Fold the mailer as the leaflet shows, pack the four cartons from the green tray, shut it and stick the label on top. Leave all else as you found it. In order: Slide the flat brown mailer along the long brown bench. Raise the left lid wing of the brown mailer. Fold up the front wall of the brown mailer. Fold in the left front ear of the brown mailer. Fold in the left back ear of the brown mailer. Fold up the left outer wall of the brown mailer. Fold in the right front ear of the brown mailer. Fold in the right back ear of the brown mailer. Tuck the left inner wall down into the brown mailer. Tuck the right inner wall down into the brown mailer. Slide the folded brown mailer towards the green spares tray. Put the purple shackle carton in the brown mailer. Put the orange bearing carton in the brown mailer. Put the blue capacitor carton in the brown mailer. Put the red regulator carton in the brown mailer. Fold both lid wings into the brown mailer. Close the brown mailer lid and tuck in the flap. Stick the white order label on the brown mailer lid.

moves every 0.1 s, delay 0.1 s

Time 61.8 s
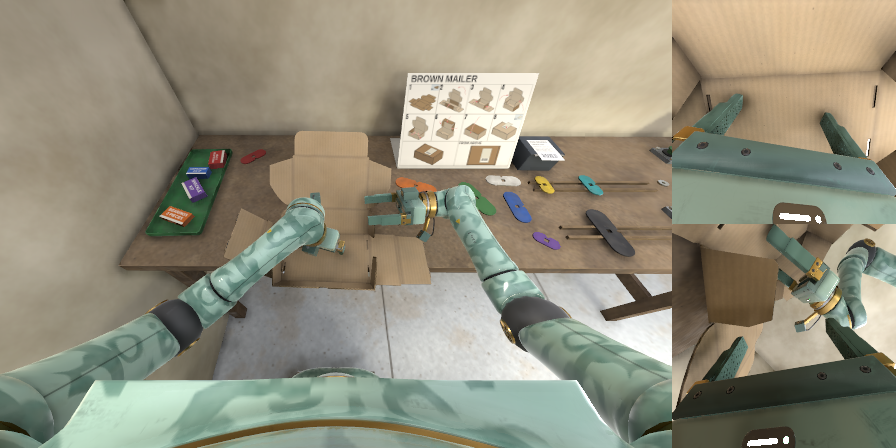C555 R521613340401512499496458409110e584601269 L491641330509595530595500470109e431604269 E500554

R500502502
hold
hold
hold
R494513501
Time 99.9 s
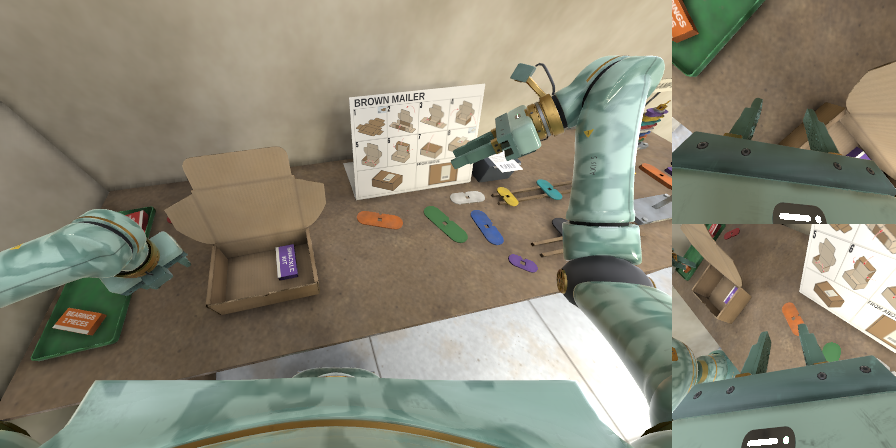C555 R564579347434573518543517589039e601583279 L406618297477595520565500576058e366558242 E500554

L437503478500480500500
L436503478500480500500
L436503478500480500496
L440503479500479500500
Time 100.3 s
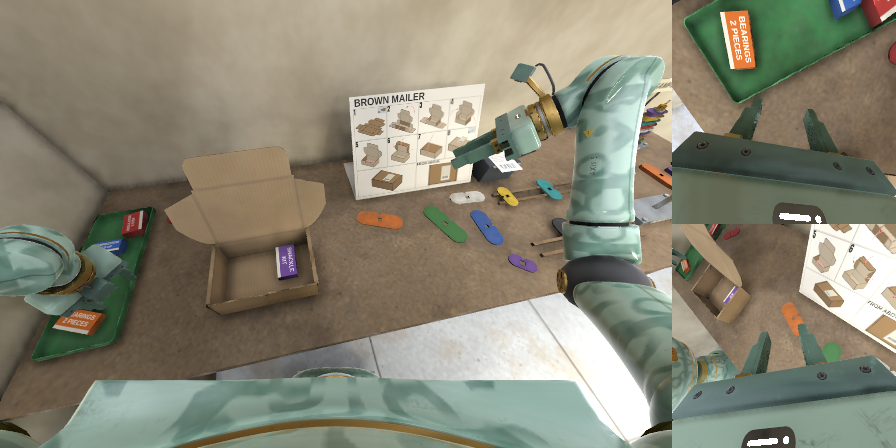C555 R564579347434573518543517589039e601583279 L379620288472595513541500591054e363526233 E500554

L447503481500477500500e504482492
L452510483500481500500
L457522485500489500500
L469522489
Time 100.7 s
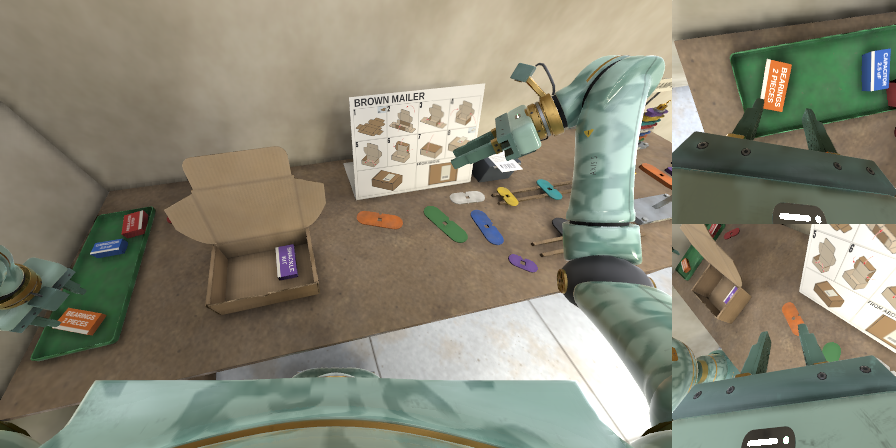C555 R564578347434573518543517589039e601583279 L357623281470595505514500599054e365517231 E500554

L486512494
hold
hold
hold
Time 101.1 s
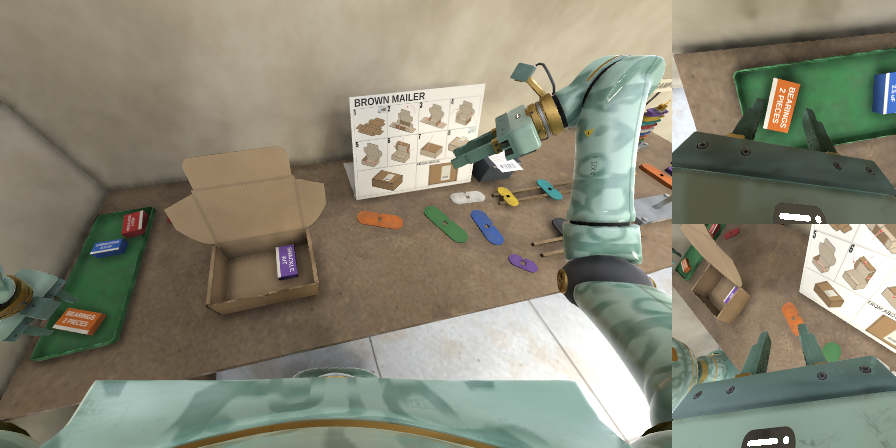C555 R564578347434573518543517589039e601583279 L352628278470595504513500599054e364519231 E500554

hold
hold
L501499501
L501499501500499500500
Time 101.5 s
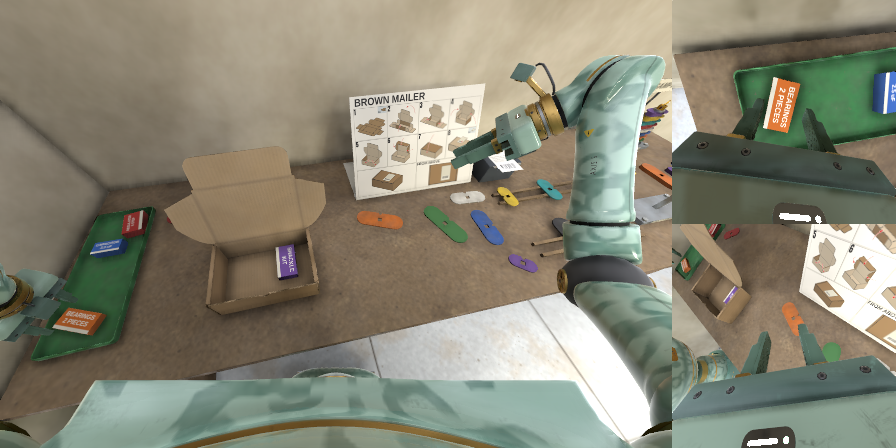C555 R564578347434573518543517589039e601583279 L352628279469595504513500599054e364519231 E500554

hold
hold
L497504499500502500506
L495509499500503500500
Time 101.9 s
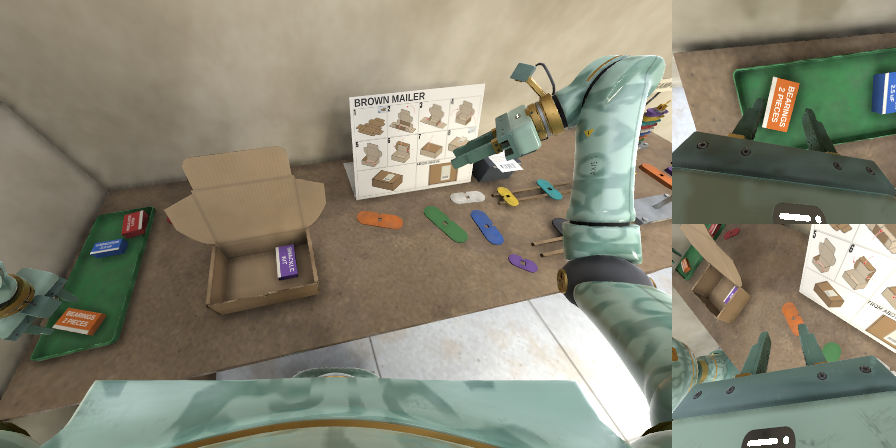C555 R564578347434573518543517589039e601583279 L352627279469595504512500599054e364519231 E500554

L496513499500502500496
L498514500
L500517500500500500496
L500519500
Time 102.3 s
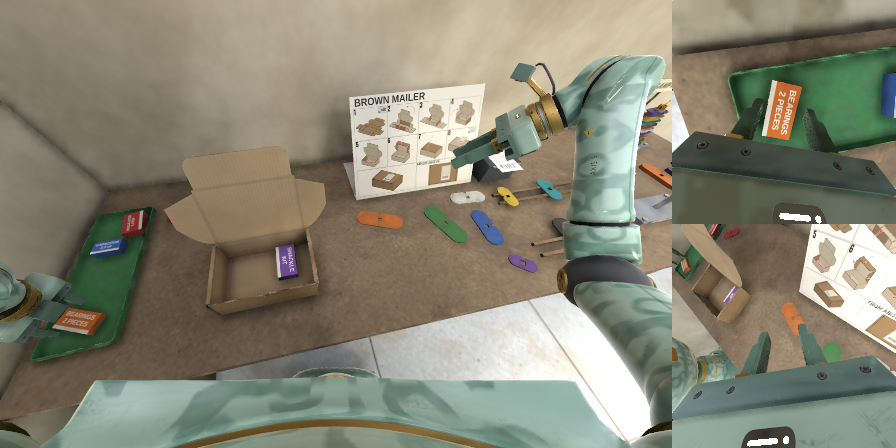C555 R564578347434573518543517589039e601583279 L351633279470595505515500599052e364523231 E500554

L500517500500500500496
L500511500
L501505499
L500501499
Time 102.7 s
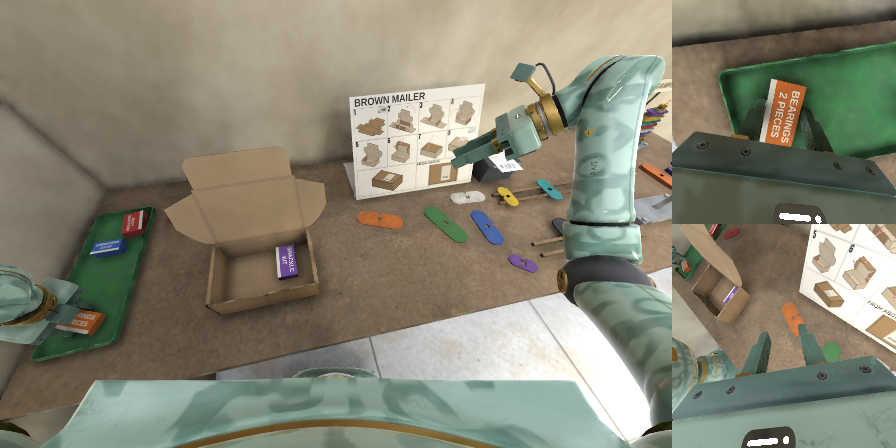C555 R564578347434573518543517589039e601583279 L351639279470595504515500599049e363529232 E500554

hold
L500500500500500500496
hold
L500499500500500500496
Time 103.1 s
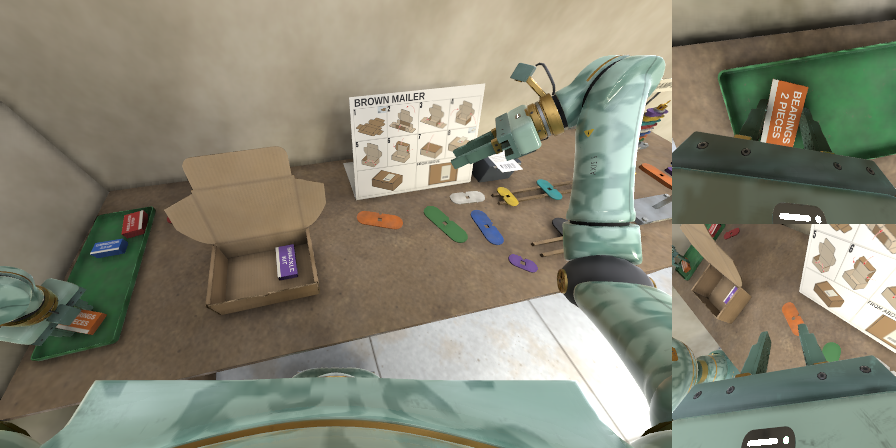C555 R564578347434573518543517589039e601583279 L351640279470595504515500599045e363530232 E500554

hold
L500498500
L500492500
L500484500
L500474500
L501469499
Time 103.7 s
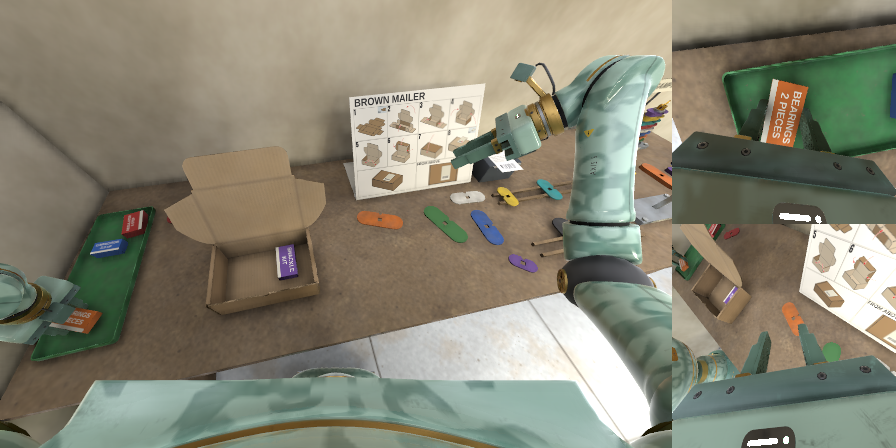C555 R564578347434573518543517589039e601583279 L351636279470595504515500599045e363527232 E500554

L500477499
hold
L500499500
hold
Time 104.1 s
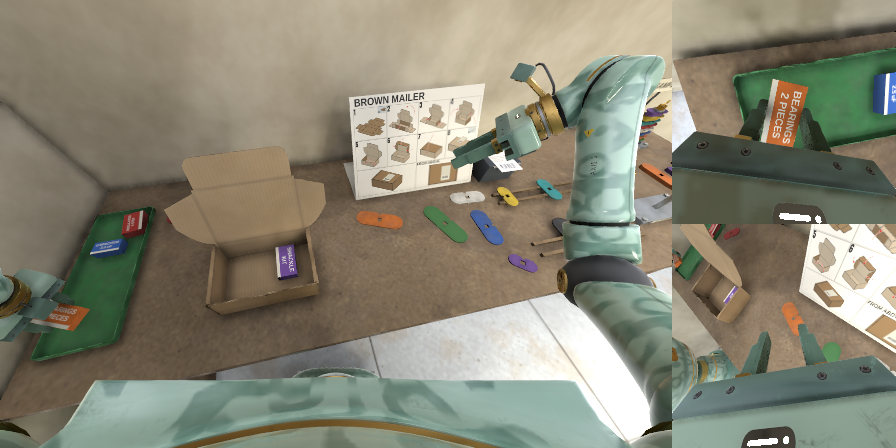C555 R564578347434573518543517589039e601583279 L350628279470595504515500599045e364519231 E500554

L503496501
L515483505500501500500
L529472509500503500500
L539476513500513500500
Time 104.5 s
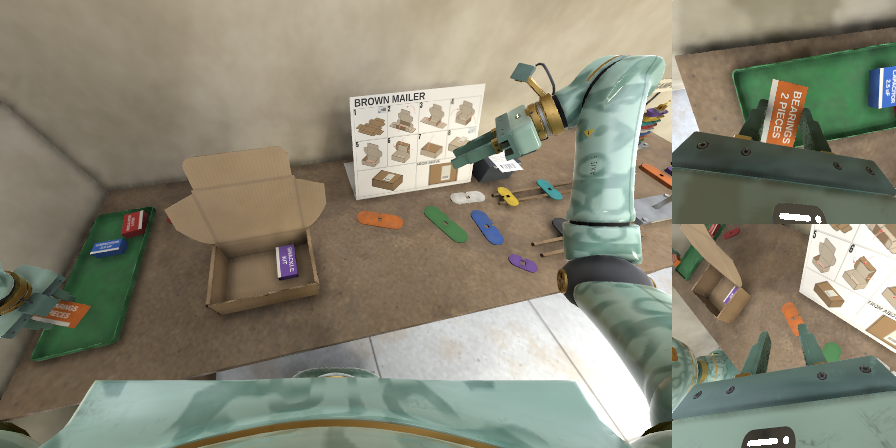C555 R565578347434573518543517589039e602583279 L355624280470595505516500599045e365518231 E500554

L544488516500522500500
L551496519500525500500
L559497521500525500500
L564496522501524500500
